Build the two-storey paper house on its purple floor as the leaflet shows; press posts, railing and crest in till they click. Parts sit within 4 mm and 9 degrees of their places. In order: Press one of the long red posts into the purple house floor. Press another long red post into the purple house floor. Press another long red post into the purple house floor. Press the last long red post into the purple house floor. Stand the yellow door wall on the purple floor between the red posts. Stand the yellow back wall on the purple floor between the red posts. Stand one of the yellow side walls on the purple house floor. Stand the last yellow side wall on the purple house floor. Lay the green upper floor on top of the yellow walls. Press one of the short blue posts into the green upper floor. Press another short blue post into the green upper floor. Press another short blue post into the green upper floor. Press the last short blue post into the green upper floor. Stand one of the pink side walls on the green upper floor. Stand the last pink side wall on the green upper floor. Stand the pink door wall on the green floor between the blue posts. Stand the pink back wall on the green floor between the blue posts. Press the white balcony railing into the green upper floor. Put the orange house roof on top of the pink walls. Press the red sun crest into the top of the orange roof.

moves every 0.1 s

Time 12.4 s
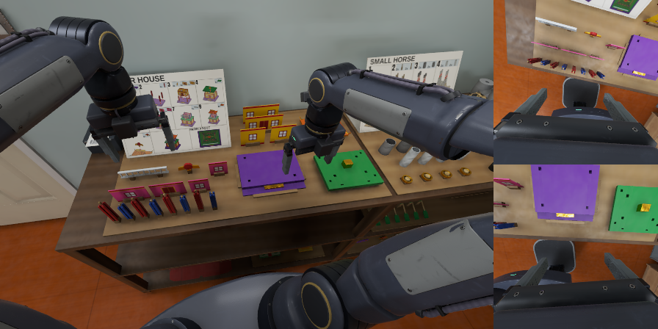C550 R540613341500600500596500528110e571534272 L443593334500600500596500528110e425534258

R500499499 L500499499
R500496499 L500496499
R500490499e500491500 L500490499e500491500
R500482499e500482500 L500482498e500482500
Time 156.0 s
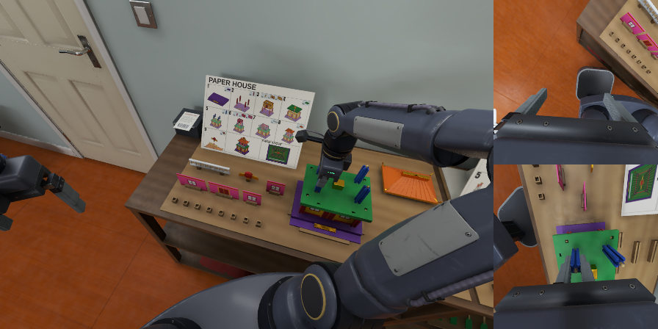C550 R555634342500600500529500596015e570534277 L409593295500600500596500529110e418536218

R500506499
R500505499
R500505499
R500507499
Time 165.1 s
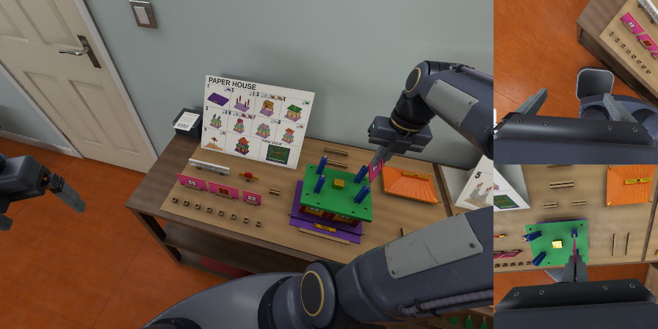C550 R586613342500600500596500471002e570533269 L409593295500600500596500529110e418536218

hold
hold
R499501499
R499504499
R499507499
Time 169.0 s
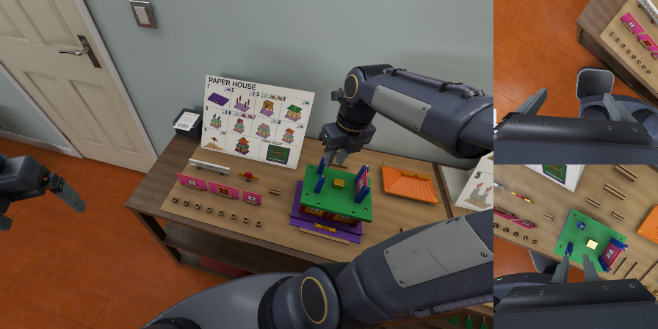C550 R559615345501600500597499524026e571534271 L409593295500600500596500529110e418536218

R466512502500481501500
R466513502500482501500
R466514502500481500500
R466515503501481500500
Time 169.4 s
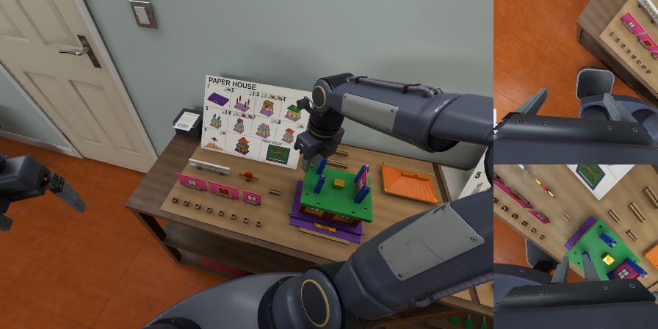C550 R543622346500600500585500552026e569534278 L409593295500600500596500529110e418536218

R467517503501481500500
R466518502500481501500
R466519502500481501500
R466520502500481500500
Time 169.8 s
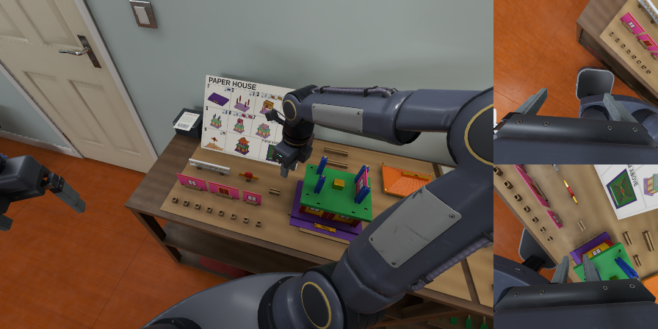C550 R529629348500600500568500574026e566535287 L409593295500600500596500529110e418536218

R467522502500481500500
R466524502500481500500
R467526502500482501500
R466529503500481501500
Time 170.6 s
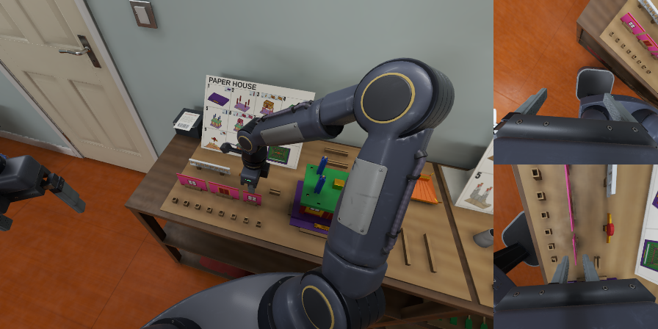C550 R506654350500600500529500596026e552543312 L409593295500600500596500529110e419536217

R499514499
R501505499
hold
hold
hold
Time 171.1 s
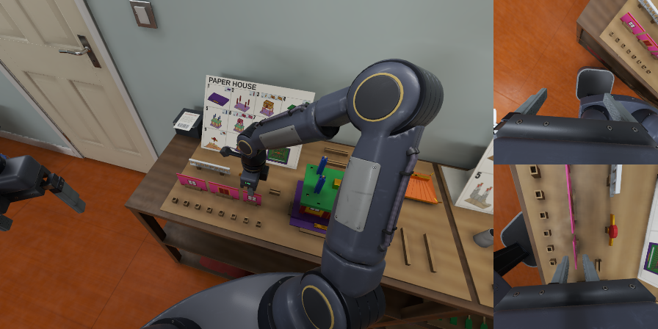C550 R505656350500600500529500596026e551544314 L409593295500600500596500529110e419536217

R501506499
R501513499
R501520499
R501522500
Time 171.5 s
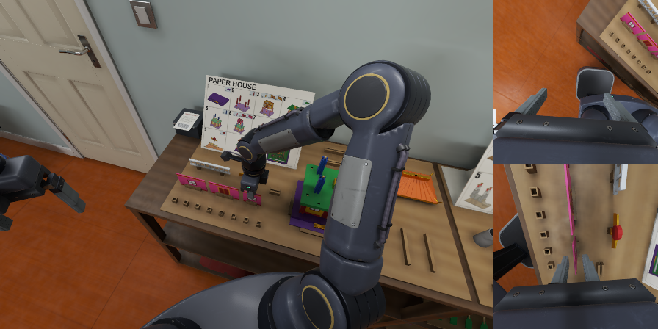C550 R506662350500600500529500596026e549546317 L409593295500600500596500529110e419536218

R501519499
R501513499
R500507499
hold
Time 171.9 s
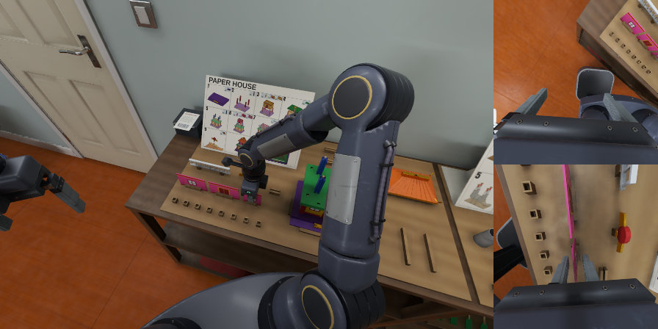C550 R506667350500600500529500596026e547549320 L409593295500600500596500529110e419536217

hold
hold
R501499499500500500474
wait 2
R500499500
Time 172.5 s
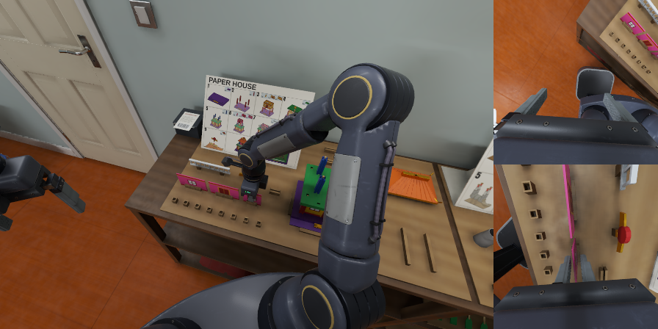C550 R506667350500600500529500596010e547549320 L409593295500600500596500529110e419536217

hold
hold
R500495499
R501485499
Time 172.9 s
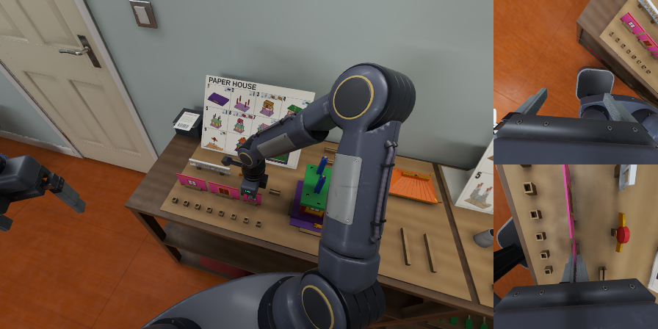C550 R505666350500600500529500596002e547548320 L409593295500600500596500529110e419536217

R501472499
R502460499
R506454500500505500500
R513451500500512500500
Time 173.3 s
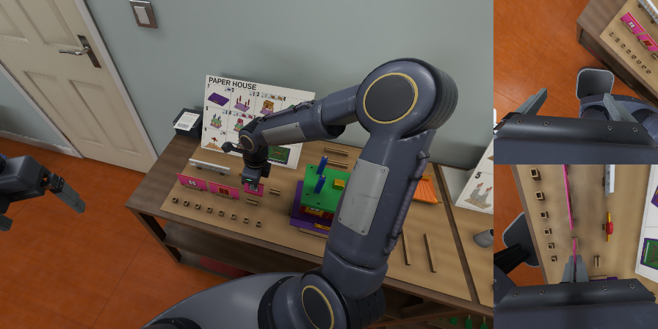C550 R507652350500600500531500595002e552542311 L409593295500600500596500529110e419536217

R520454500500517500500
R523461499500519500500
R524466500500521500500
R524471500499521499500
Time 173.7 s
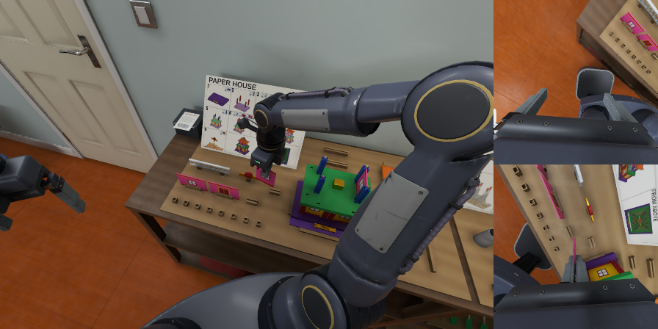C550 R516633350499600500558500581002e560537298 L409593295500600500596500529110e418536218

R524473500499520499500
R524475500500520500500
R524476499500520500500
R524477499500520500500
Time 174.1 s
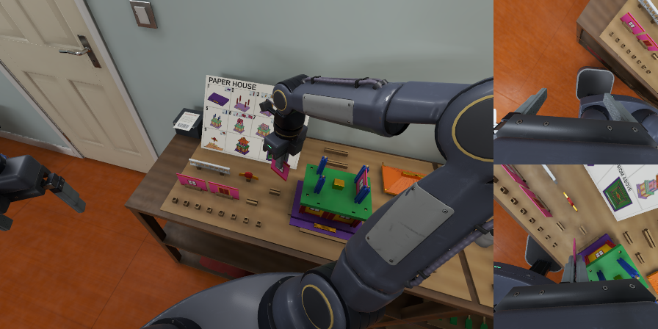C550 R526623350500600500579500561002e564535290 L409593295500600500596500529110e418536218

R524479500500520500500
R524480500500521500500
R524481499500520499500
R523482500500520499500
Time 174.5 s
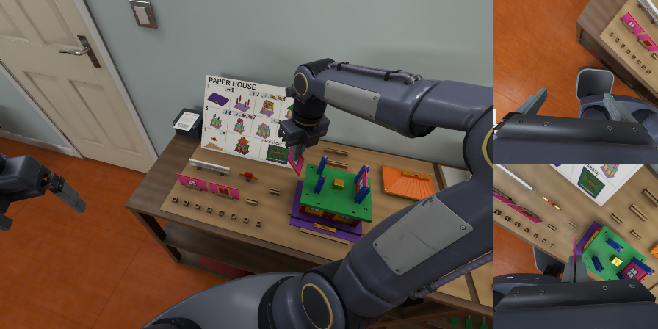C550 R535616350500600500592500539002e567534283 L409593295500600500596500529110e418536218

R523483500500520500500
R524484500500520500500
R524485499500520500500
R523487499500520500500
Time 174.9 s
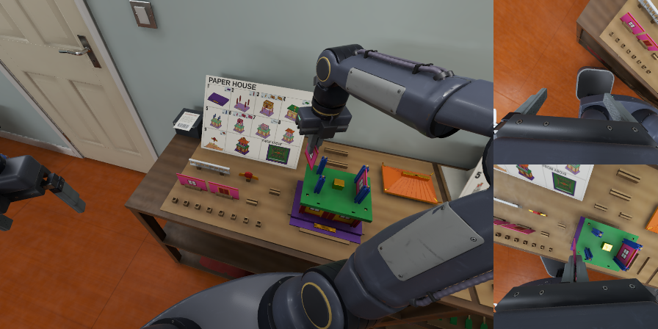C550 R546608351500600500600500507002e569534278 L409593295500600500596500529110e418536218

R523490499500520500500
R523493500500520500500
R522498500500519499500
R520506500500517499500
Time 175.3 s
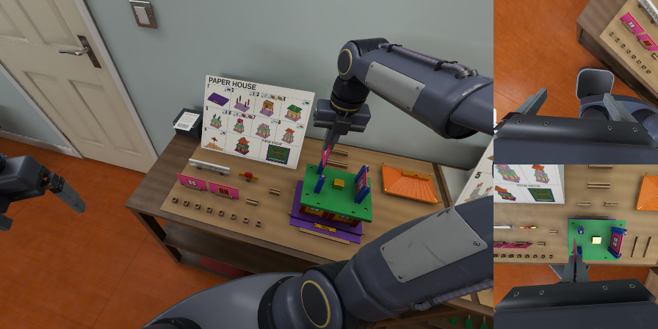C550 R555607351500600500598500479002e570534275 L409593295500600500596500529110e418536218

R514513499500511500500
R507516499500506500500
R501512499
R500506499
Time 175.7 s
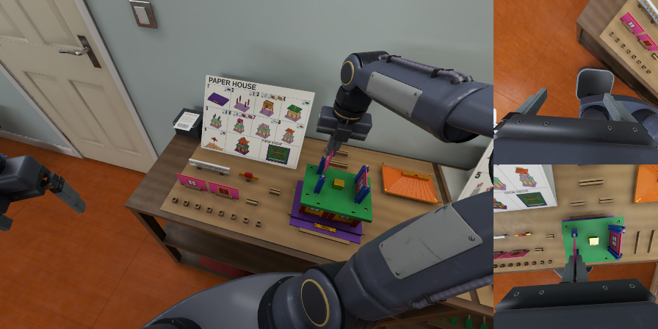C550 R558612351500600500596500471002e570534276 L409593295500600500596500529110e418536218

hold
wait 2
R500501499
R500504499
R500508499
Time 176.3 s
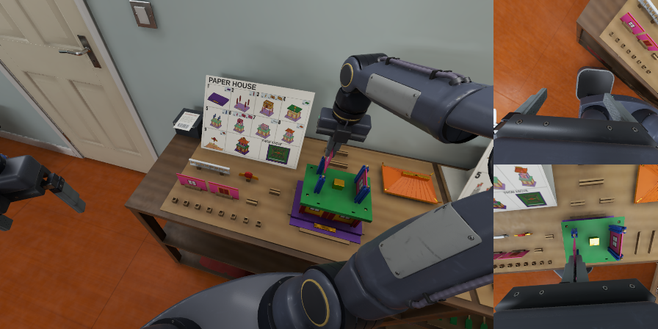C550 R558613351500600500596500471002e570534276 L409593295500600500596500529110e418536218

R500510499
R500511499
R501511499
R501513499
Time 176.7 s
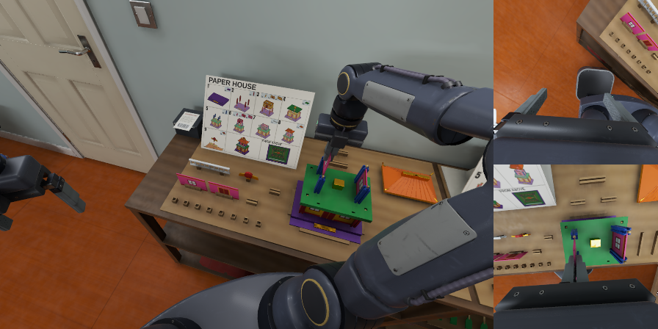C550 R558618351500600500596500471002e569534278 L409593295500600500596500529110e418536218

R500517499
R500525499
R500532499
R500529499
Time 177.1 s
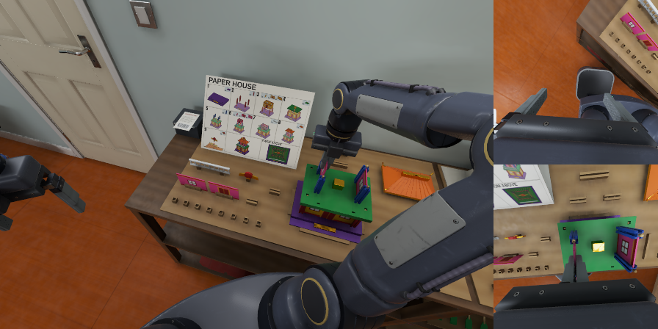C550 R558628351500600500596500471002e569534282 L409593295500600500596500529110e418536218

R500521499
R500512499
R500507499
R500503499
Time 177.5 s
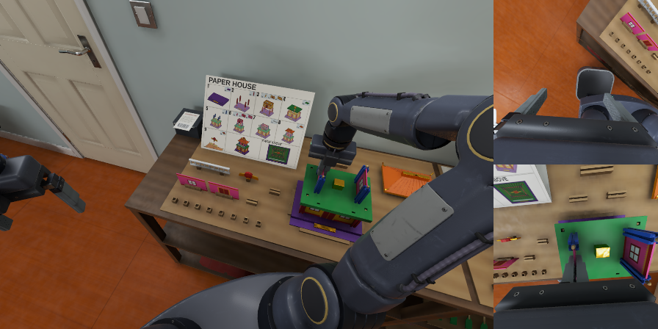C550 R558635351500600500596500471002e568535285 L409593295500600500596500529110e418536218

hold
hold
R500500499500500500524
hold
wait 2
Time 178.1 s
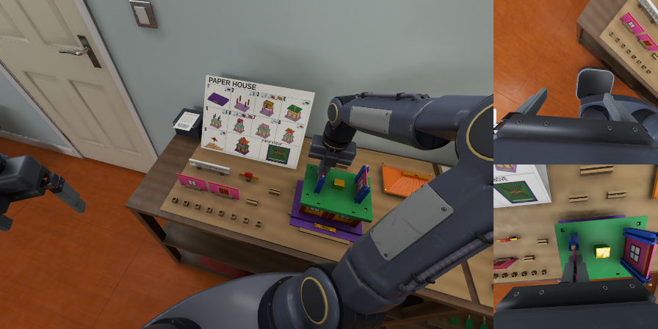C550 R558635351500600500596500471011e568535285 L409593295500600500596500529110e418536218

hold
hold
R500494499
R500486499
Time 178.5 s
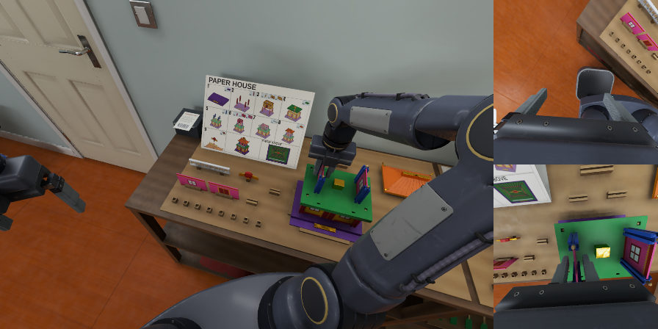C550 R558635351500600500596500471026e568535285 L409593295500600500596500529110e418536218

R500473499
R500460500
R494459500500496500500
R483466501500489500500
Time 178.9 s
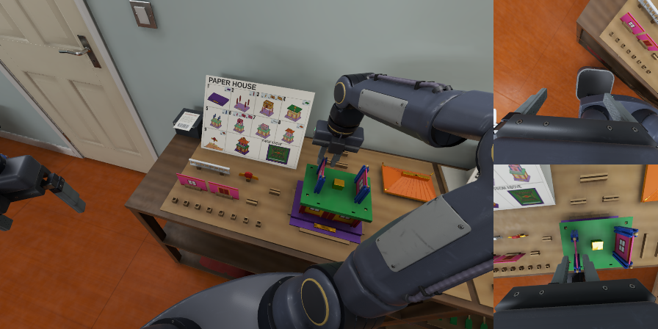C550 R557621351500600500596500473026e569534279 L409593295500600500596500529110e418536218

R472480501500484500500
R467493502500481500500
R466504502500480500500
R466508502500480500500
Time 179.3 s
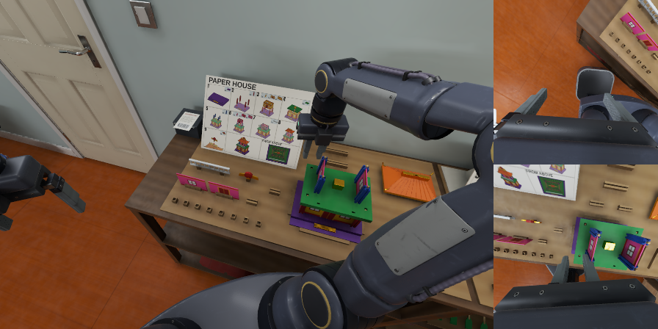C550 R544616352500600500600500498026e568534281 L409593295500600500596500529110e418536218

R466511502500480500500
R466512502500480501500
R467514502500481501500
R466515502500480500500
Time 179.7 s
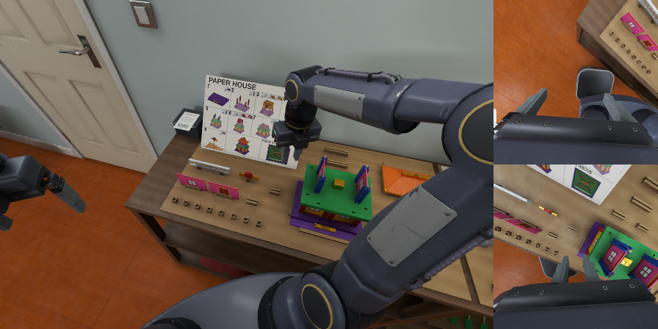C550 R530622353500600500596500527026e565535289 L409593295500600500596500529110e418536218

R466516502500480500500
R466516502500480500500
R467517502500481501500
R467518502500481501500
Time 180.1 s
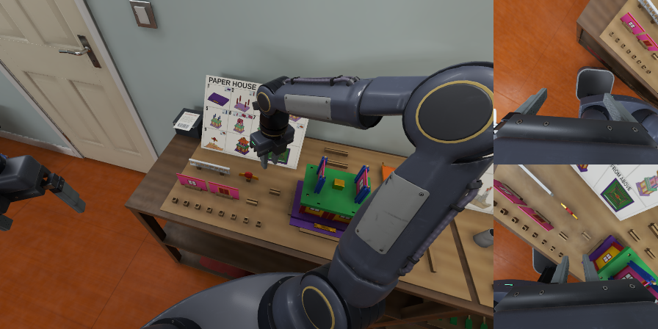C550 R516629354500600500585500553026e559537298 L409593295500600500596500529110e419536218

R466519502501480501500
R467519502501480500500
R466520502500480500500
R466522502500480500500
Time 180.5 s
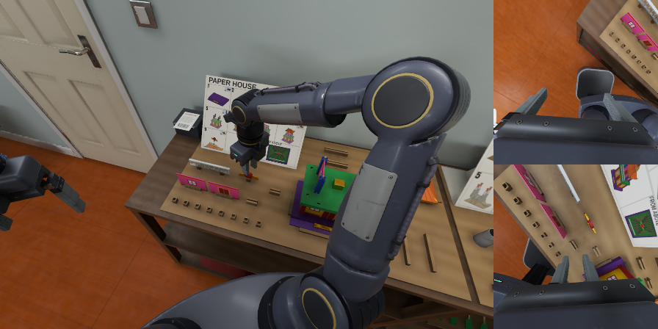C550 R501637356500600500566500575026e551541309 L409593295500600500596500529110e419536218

R466523502500480501500e481515527
R467524502500480501500e480517526
R468526502500481501500e478518524
R471526501501483500500e478518521
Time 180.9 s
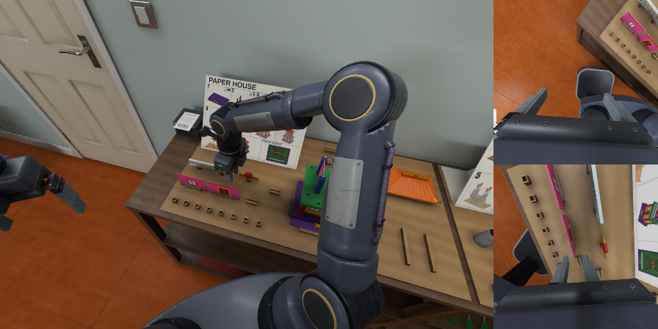C550 R487648357500600499542501591026e542548319 L409593295500600500596500529110e419536217

R478522501501487500500e482515517
R487517501500492500500
R494512500500496501500
R498505500
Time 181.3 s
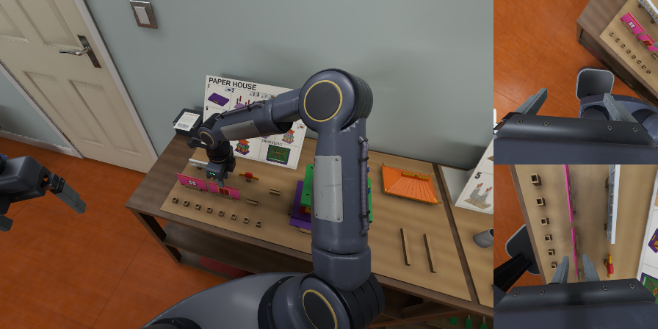C550 R481656357500600499529500596026e536553325 L409593295500600500596500529110e419536217

hold
hold
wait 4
R502499499
hold
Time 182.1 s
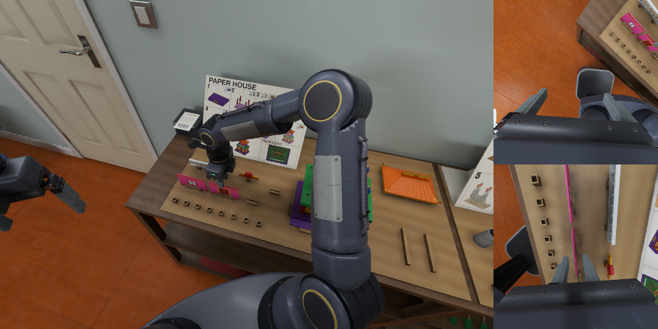C550 R481656357500600500529500596026e537553325 L409593295500600500596500529110e419536217

R501500499
hold
R500501499
R500506499
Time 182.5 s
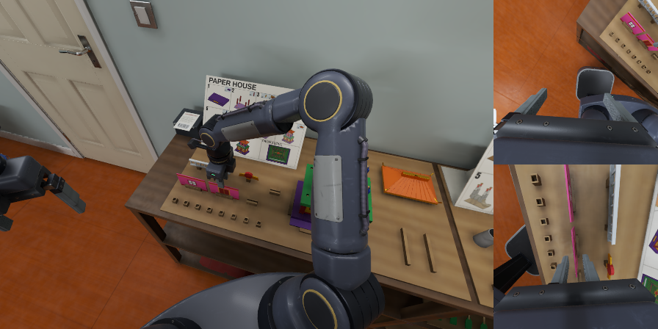C550 R481656357500600500529500596026e536553325 L409593295500600500596500529110e419536217

R500512499
R500519499
R500522499
R501520499
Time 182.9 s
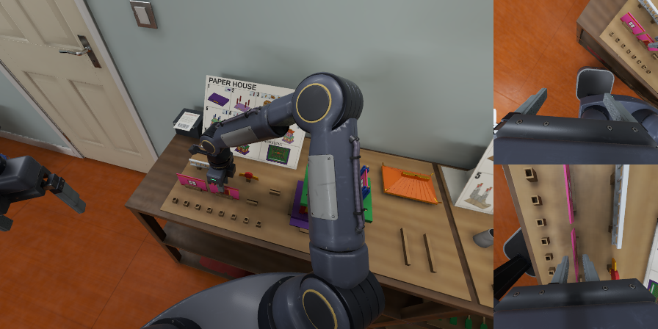C550 R480664357500600500529500596026e534556328 L409593295500600500596500529110e419536217

R501514499
R501507500
hold
hold
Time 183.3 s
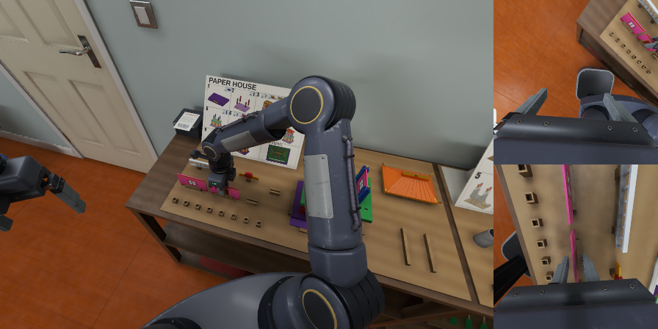C550 R480668357500600500529500596026e533558329 L409593295500600500596500529110e419536217

R500499499
hold
hold
R501499499500500500474
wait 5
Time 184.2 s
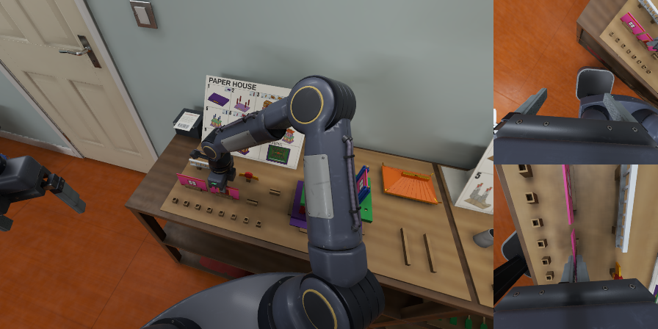C550 R480667357500600500529500596003e533558329 L409593295500600500596500529110e419536217

hold
hold
R500495499
R500487499
R500474499
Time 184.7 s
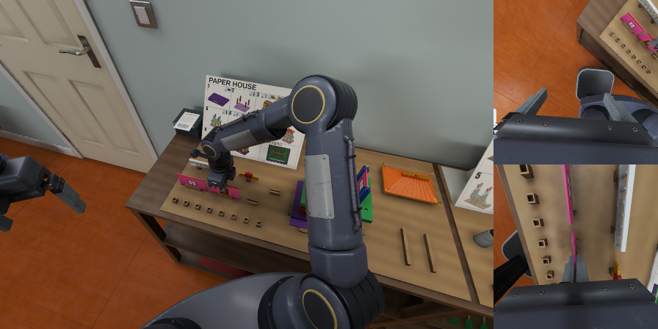C550 R480665357500600500529500596002e533557328 L409593295500600500596500529110e419536217

R501462499
R505454498
R514452497
R523453495
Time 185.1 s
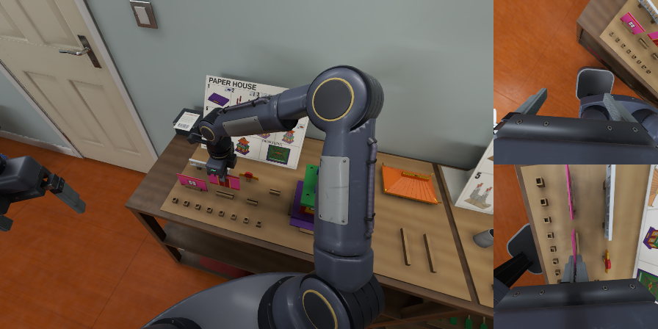C550 R483648357500600500529500596002e540549321 L409593295500600500596500529110e419536217

R531456493
R536461491
R540464490
R543467490
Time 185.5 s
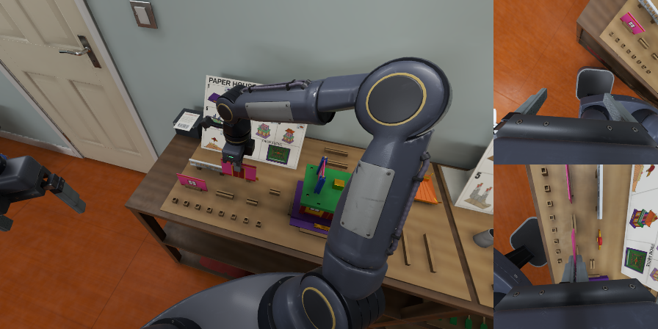C550 R497631354499600500529500596002e553541308 L409593295500600500596500529110e419536217

R545470490
R547472489
R547474489
R549475489
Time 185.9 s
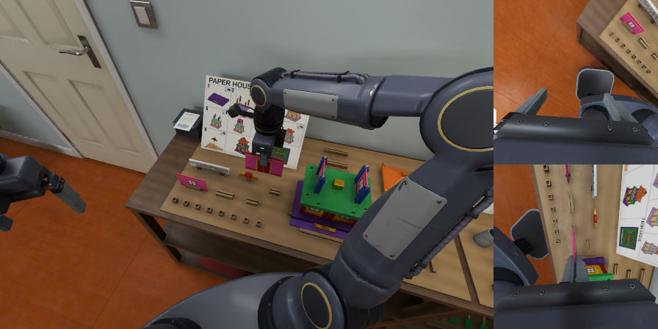C550 R515619349499600500529500596002e564536293 L409593295500600500596500529110e418536218

R549477489
R549480488
R551481488
R550483488
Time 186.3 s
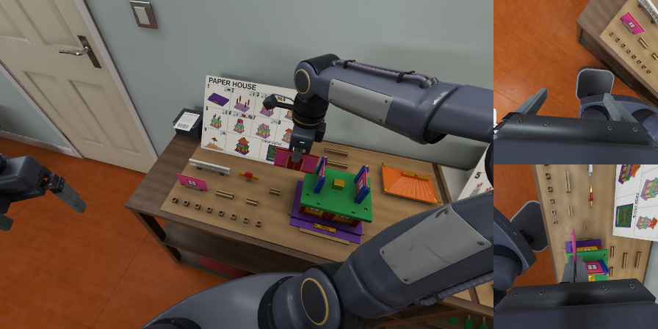C550 R533612345499600500529500596002e570534277 L409593295500600500596500529110e418536218

R551485488
R552488488
R552492488
R548500489
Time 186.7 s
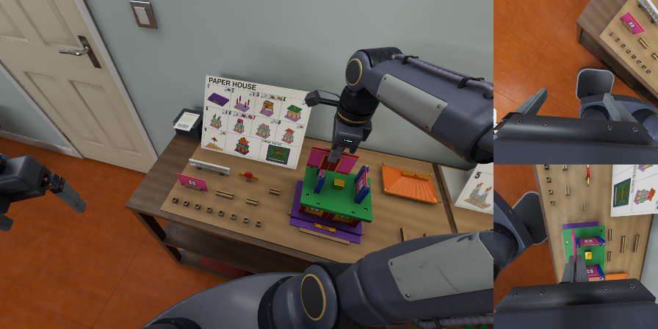C550 R557606340499600500529501596002e571533264 L409593295500600500596500529110e418536218

R541509491
R527516494
R512517497
R503513498
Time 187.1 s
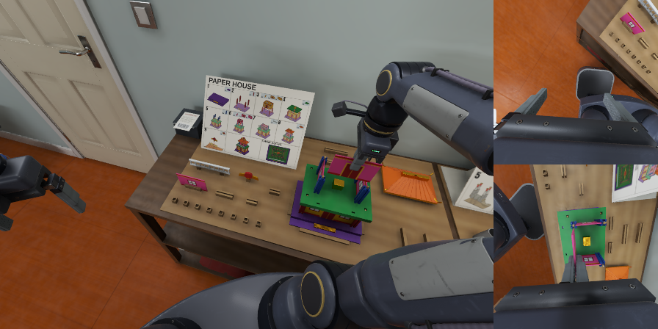C550 R569611338499600500529501596002e570533262 L409593295500600500596500529110e418536218

R500506499
hold
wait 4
R499499500
hold
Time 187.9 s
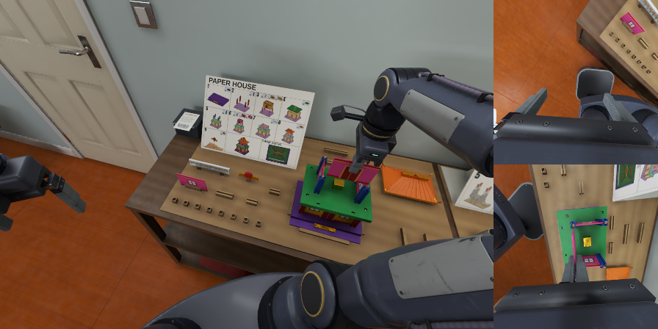C550 R569613338500600500529500596002e570533262 L409593295500600500596500529110e418536218

hold
R500500499
hold
R500501499
R500503499
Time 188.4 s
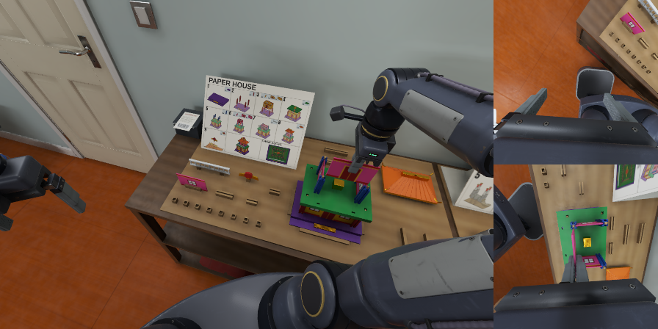C550 R569613338500600500529500596002e570533262 L409593295500600500596500529110e418536218

R500506499
R500508499
R500510499
R500511499
